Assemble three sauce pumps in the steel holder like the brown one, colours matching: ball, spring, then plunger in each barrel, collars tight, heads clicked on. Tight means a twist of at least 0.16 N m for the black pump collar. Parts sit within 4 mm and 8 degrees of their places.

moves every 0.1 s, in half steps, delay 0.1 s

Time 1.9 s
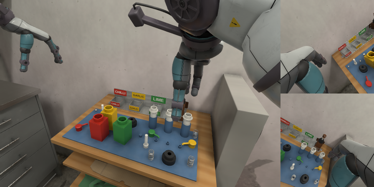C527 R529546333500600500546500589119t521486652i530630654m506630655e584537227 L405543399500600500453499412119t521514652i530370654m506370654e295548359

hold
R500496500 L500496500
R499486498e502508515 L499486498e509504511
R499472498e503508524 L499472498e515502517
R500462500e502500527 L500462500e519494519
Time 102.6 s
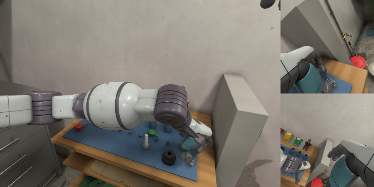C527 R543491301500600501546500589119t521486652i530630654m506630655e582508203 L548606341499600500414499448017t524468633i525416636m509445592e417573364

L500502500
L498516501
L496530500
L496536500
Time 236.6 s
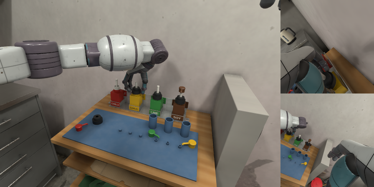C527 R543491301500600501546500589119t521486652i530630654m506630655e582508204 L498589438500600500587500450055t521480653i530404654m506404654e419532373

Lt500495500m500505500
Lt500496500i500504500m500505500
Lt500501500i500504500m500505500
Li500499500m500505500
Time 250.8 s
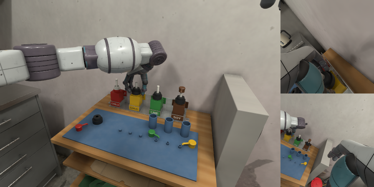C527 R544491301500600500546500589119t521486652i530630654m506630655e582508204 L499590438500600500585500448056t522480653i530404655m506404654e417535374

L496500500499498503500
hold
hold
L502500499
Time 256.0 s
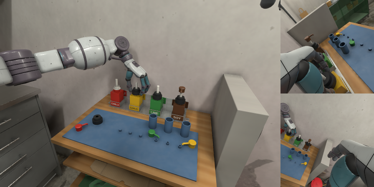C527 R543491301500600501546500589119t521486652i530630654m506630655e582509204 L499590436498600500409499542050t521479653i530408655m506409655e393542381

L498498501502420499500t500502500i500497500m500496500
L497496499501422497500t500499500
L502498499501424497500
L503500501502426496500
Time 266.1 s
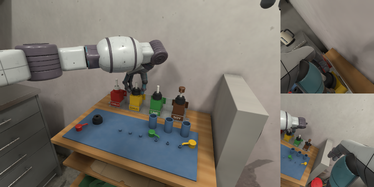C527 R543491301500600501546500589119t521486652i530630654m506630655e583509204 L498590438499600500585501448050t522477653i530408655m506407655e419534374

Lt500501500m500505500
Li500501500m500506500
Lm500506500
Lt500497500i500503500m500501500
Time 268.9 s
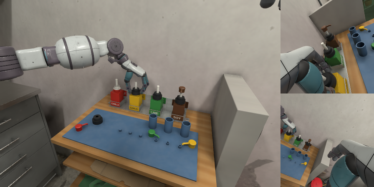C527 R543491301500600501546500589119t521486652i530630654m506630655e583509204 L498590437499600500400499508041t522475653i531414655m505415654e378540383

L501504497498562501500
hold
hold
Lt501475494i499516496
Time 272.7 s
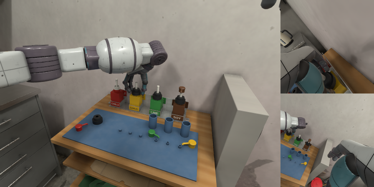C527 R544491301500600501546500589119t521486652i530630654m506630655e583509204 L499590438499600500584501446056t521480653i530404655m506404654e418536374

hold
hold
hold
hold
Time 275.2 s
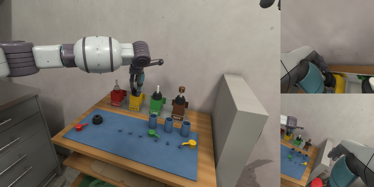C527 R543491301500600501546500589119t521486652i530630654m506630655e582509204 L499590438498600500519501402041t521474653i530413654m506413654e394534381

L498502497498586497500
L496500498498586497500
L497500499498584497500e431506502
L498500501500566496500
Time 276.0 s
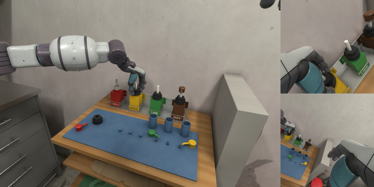C527 R543491301500600501546500589119t521486652i530630654m506630655e582508203 L499590437499600501434500425041t522474653i530413654m506413654e370535383

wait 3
L499500498
hold
L497500499
hold
hold
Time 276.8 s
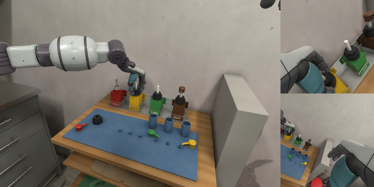C527 R543491301500600501546500589119t521486652i530630654m506630655e582508203 L499590437499600501434500425041t523474653i530413654m506413654e370536383

L499500498498506501500e498492501
L499500498498530501500e491488501
L499500498500556500500
L497500499500568500500
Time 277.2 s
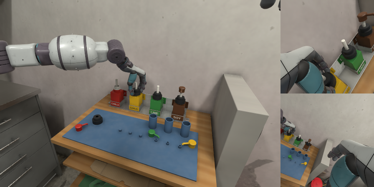C527 R543491301500600501546500589119t521486652i530630654m506630655e582509204 L499591437499600500425499434041t524474653i530413654m506413654e369534384

L497500499499572498500e504516500
L499500498497574499500t495474493m501507498
L500500496498566501500
L500500496498554501500t489475493i501521495
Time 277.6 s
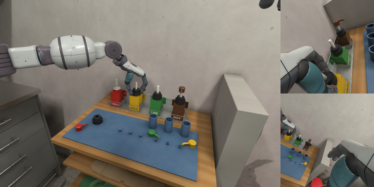C527 R543491302500600500546500589119t521486652i530630654m506630655e582509204 L498591437500600500403500478040t531473653i528411654m505415654e370537383

L499500498500536500500
L499500498t486476493
L497498499498508501500
Lt484476493m501508497
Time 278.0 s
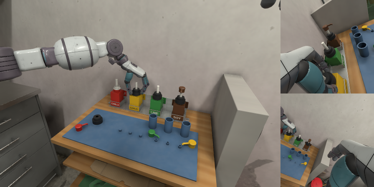C527 R543491301500600501546500589119t521486652i530630654m506630655e582509204 L498591436500600501400500496039t531472653i529412654m505413654e374540383

hold
Lt483476493
Lt487478494i501518496
Lt493490498i501509498m501504499
Lt501500500i499500500m501500500
Lt500501500i499499500m500499500
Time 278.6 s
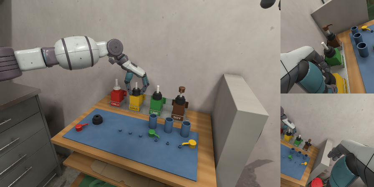C527 R543491301500600501546500589119t521486652i530630654m506630655e582509204 L498591436499600500400499496039t531472653i530412655m504413654e374540383

L498500501t499501500
Lt498501500i500499500m500499500
Lt499501500
Lt498505500i500495500m500494500
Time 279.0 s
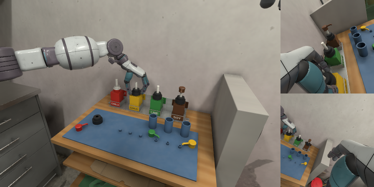C527 R543491301500600501546500589119t521486652i530630654m506630655e582509204 L498591436499600500400499498043t532474653i529410655m504411654e375540383

Lt494507500i500493500m501491500
Lt493505500i501493500
Lt493503500i501498500m501497500
Lm501501500
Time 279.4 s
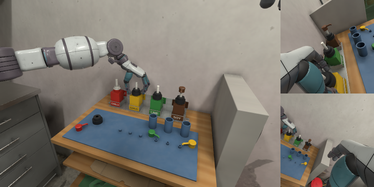C527 R543491301500600501546500589119t521486652i530630654m506630655e582509204 L498591436499600500400499499056t526480653i529403655m505403655e375540383

Lt497500500i500502500
hold
hold
L500496500
L500474500t500502500i500499500m500499500
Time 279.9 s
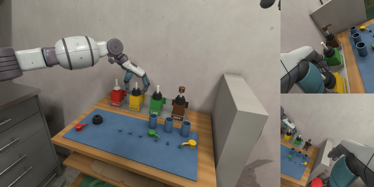C527 R543491301500600501546500589119t521486652i530630654m506630655e583509204 L498591436499600500400499499056t522480653i530404655m506404655e375540383

L500446500e499470503
L499416498e498452504
L493406493500494500500m500499500
L476424480500482500500
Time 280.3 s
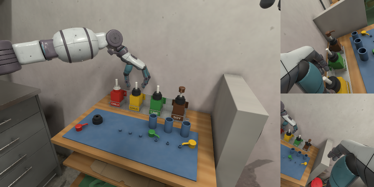C527 R543491301500600501546500589119t521486652i530630654m506630655e582509204 L498578436499600500400499498058t522482653i530403655m506403655e375535384

L457456468500470500500
L447486462500464500500
L447498462499462498500
L448512461499462498500e419488491
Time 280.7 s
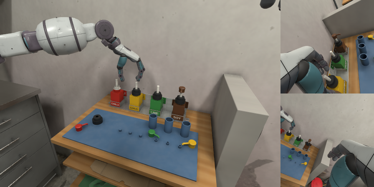C527 R543491301500600501546500589119t521486652i530630654m506630655e583509204 L489570430499600501403499476059t522482653i530403655m506402655e361529384

L448518461500462500500e424488488
L447524460498464501500e433492487
L448526461498464501500
L448530461498462501500
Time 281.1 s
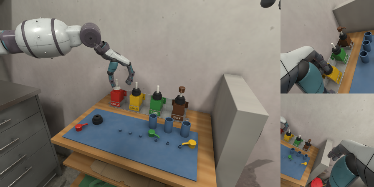C527 R543491301500600501546500589119t521486652i530630654m506630655e582508203 L478574421500600500413500451059t522482653i530403655m506402655e345526381

L448532461500462500500
L448536461500462500500
L448540461498464501500
L448544461498464501500e462510488
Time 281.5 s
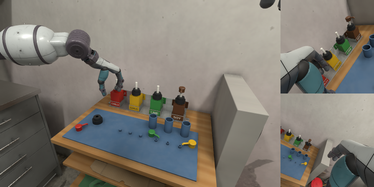C527 R543491301500600501546500589119t521486652i530630654m506630655e582508203 L467581413500600500430500429059t522482653i530403655m506402655e334528378

L448550461499462503500
L448558461499462503500
L452564464500466500500
L459570471498472501500
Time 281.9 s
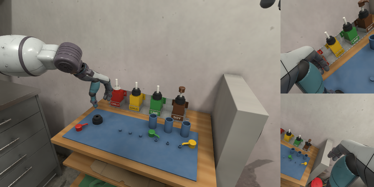C527 R543491301500600501546500589119t521486652i530630654m506630655e583509204 L456591405500600500452500412059t522482653i530403655m506402655e327532376

L474564481499482503500e492522495
L490540492499492503500
L498514497
hold
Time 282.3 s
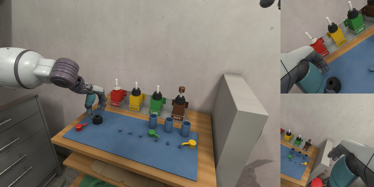C527 R543491301500600501546500589119t521486652i530630654m506630655e582508204 L451602402500600500462500408059t522482653i530403655m506402655e324537374

L500498500
hold
hold
L501500502
hold
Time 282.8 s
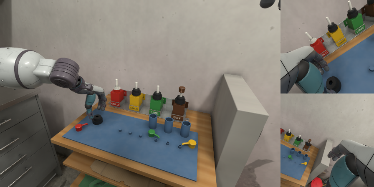C527 R543491301500600501546500589119t521486652i530630654m506630655e582509204 L451602402499600500462499408059t522482653i530403655m506402655e325537374

hold
hold
L501526502
L501550502
L499558503
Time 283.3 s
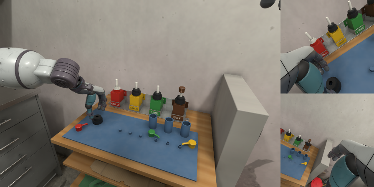C527 R543491301500600501546500589119t521486652i530630654m506630655e582508204 L451603402499600500462500408059t522482653i530403655m506402655e325538374

L499544503502498499500
L500524500
hold
L500500500
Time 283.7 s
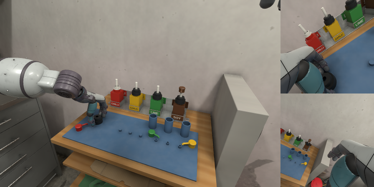C527 R543491301500600501546500589119t521486652i530630654m506630655e583509204 L451613402499600500462500407059t522482653i530403655m506402655e325543374

Le501492502
hold
hold
Lt500498500i500502500m500502500
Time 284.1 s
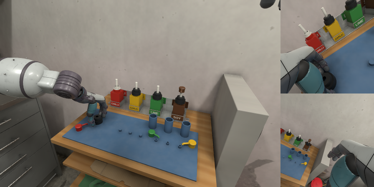C527 R543491301500600501546500589119t521486652i530630654m506630655e583509204 L451613403500600500462500407059t522482653i530403655m506402655e326542374

Lt500495500i500505500m500505500
Lt500495500i500505500m500505500
Lt500495500i500506500m500505500
Lt500496500i500506500m500505500
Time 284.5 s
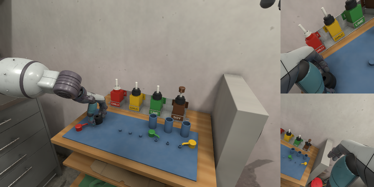C527 R543491301500600501546500589119t521486652i530630654m506630655e582509204 L451613402500600500462500407050t522478653i530408655m506407655e326542374

Lt500496500i500506500m500505500
Lt500501500i500501500m500505500
Lm500505500
Lt500490498i500507498m500502499
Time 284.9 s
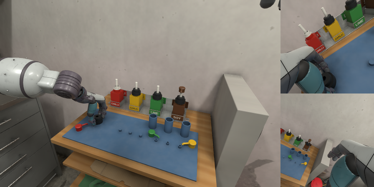C527 R543491301500600501546500589119t521486652i530630654m506630655e582509204 L451613402500600500462500407046t522477653i530411655m506412655e326542374

Lt501479496i500514497m500504498
Lt502471493i500518495m500506497
Lt502473494i499517496m500508498
Lt503474494i499518496
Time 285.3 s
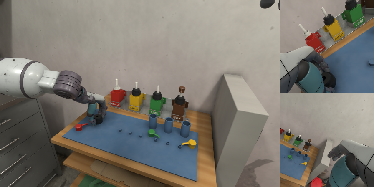C527 R543491301500600501546500589119t521486652i530630654m506630655e582509204 L451613402500600500462500407042t521474653i531413654m506412654e326542374

hold
Lm501508497
L500496500
L500476500
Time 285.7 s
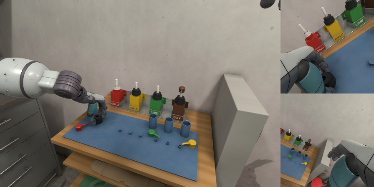C527 R543491301500600501546500589119t521486652i530630654m506630655e582509204 L451613402500600500462500407042t521475653i530413655m506413654e326542374

L503450505500496500500
L510426520500482500500
L516412535500466500500e543462521
L522410552498450501500
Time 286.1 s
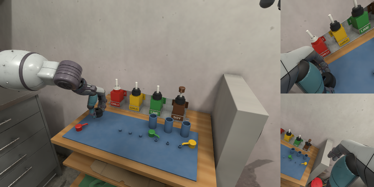C527 R543491301500600501546500589119t521486652i530630654m506630655e583509204 L452602405500600500470500404042t521475653i530413655m506413654e327539375

L530416564498440501500
L532426572501434502500
L533434574501432502500e610472527
L533440574501430502500e614472522
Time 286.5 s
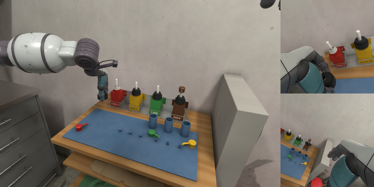C527 R543491301500600500546500589119t521486652i530630654m506630655e583509204 L458585418500600500513499401042t521475653i530413655m506413654e343533380

L532446572501430502500e615458516
L532452572502432503500e616432509
L532458572502432503500e620416501
R502500499500500500500 L533462574501432502500e626412491
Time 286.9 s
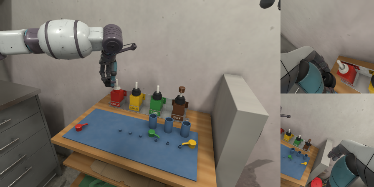C527 R543491301500600500546500589119t521486652i530630654m506630655e583509204 L465574434500600499559499419042t521475653i530413655m506413654e365523384

L529472571501434502500e631426484
R500500500 L523488556504448502500e608450481
L516510537504464502500t504474494m500508498e579478484
L505510520503482501500
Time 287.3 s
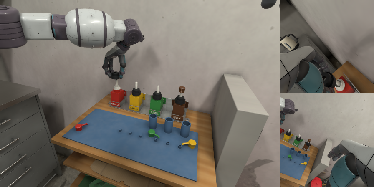C527 R544491301500600500547500589119t521486652i530630654m506630655e582508203 L470571446499600499587500450042t521475653i530413655m506413654e390509381

L500502507
L498498501
hold
hold
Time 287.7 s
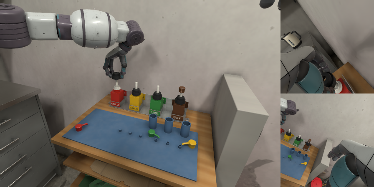C527 R543491301500600500546500589119t521486652i530630654m506630655e583508204 L470571448500600500589500455042t522475653i530413655m506413654e395508380

L499502503504500500500
L496504505506500499500e496484500
L496514505e499484498
L498524501e502494499
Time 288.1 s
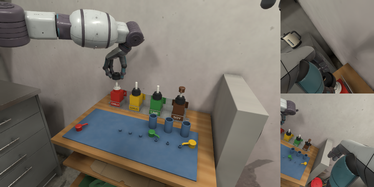C527 R543491301500600500546500589119t521486652i530630654m506630655e583509204 L470572449500600503589501455042t522475653i530413655m506413654e394507380

L500534500
L500538500
L501534502
L500532500
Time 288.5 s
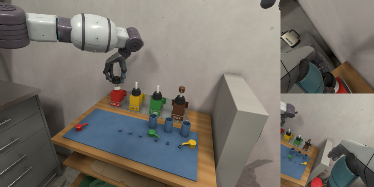C527 R543491301500600500546500589119t521486652i530630654m506630655e583509204 L470579449500600503589501455042t522475653i530413655m506413654e395508380

L500518500
hold
hold
hold
L502512499497500502500
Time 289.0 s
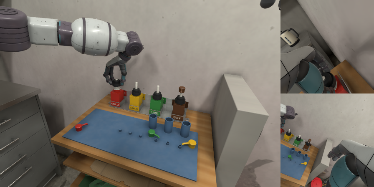C527 R543491301500600500546500589119t521486652i530630654m506630655e583509204 L470582449500600503589501455042t522475653i530413655m506413654e395511381

L503526501494500501500
L503532501
L500528500
L498516501
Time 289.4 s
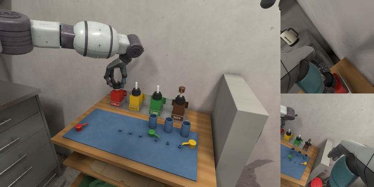C527 R543491301500600500546500589119t521486652i530630654m506630655e583509204 L470586449499600500589500455042t522475653i530413655m506413654e396513380

hold
hold
hold
L498512501
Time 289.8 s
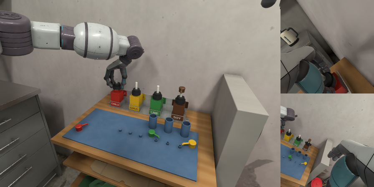C527 R543491301500600501546500589119t521486652i530630654m506630655e583509204 L470587449499600501589501455041t522475653i530413655m506413654e397514380

hold
L498512501
hold
L498512501499514498500e486492504
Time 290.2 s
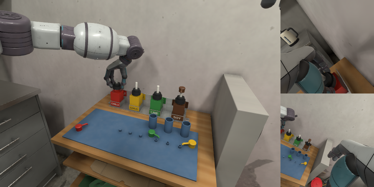C527 R543491301500600501546500589119t521486652i530630654m506630655e583509204 L470587449499600501589501455041t522475653i530413655m506413654e397514381

L500512500499550498500e447480509
L500510500499582498500e411474512
L497512499499596498500e397478511
L499510498499598498500e389484507
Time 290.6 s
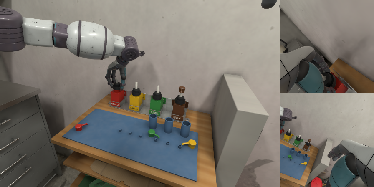C527 R543491301500600501546500589119t521486652i530630654m506630655e583509204 L471587449499600501571501429041t523475653i530413655m505414654e387510382

L500506500499598498500e392490503
L499502498499598498500
L498500497498598497500
L496500498498594497500e407512493
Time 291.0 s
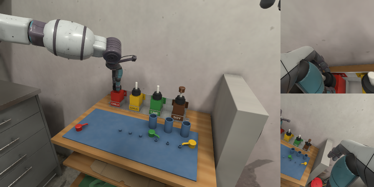C527 R543491301500600501546500589119t521486652i530630654m506630655e582509204 L471588448498600500508500400041t523475653i530413655m506413654e367508382

L496500498500588496500e428504493
L496500498500582496500t500474494i499518495e445506494
L496500498498574497500
L497500499499568498500
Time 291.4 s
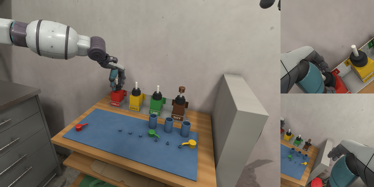C527 R543491301500600500546500589119t521486652i530630654m506630655e583509204 L471589448498600501447500415041t523475653i530413655m506413654e352509381

L496500500499564498500e481530500
L496498500499562498500
L497498502499562498500e498558504
L497500502497564499500e510586505
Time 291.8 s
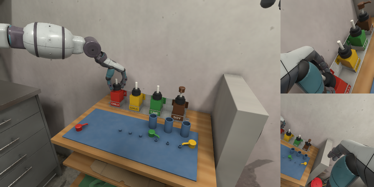C527 R543491301500600501546500589119t521486652i530630654m506630655e582508204 L470588447499600501414499449041t522475653i530413655m506413654e348515381

L497500502498568501500e526602505
L497500502498574501500e551602504
L497502502498582501500e581592502
L497502502498590501500
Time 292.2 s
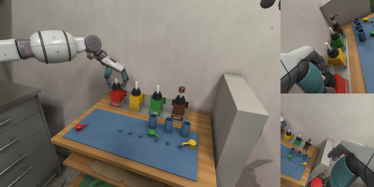C527 R543491301500600500546500589119t521486652i530630654m506630655e582509204 L470588448499600501400499495041t522475653i530413655m506413654e354534382

L497504499498584501500
L497500499499550503500
L497500499
hold
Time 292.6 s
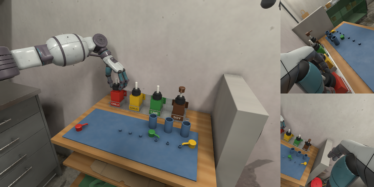C527 R544491301500600500546500589119t521486652i530630654m506630655e582508204 L470589448501600500411501546041t522475653i530413655m506413654e372541383

hold
hold
hold
hold
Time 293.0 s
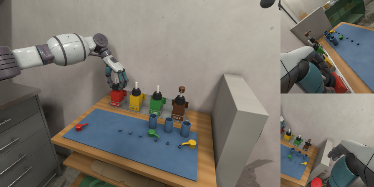C527 R543491301500600500546500589119t521486652i530630654m506630655e582508204 L470589448500600500412500547041t522475653i530413655m505413654e373540383

hold
Lt501475495i499517496m501507498
Lt500488498i500508498m501503499
Lt500500499i501500500m500501500
Lt500501500i500499500m500499500
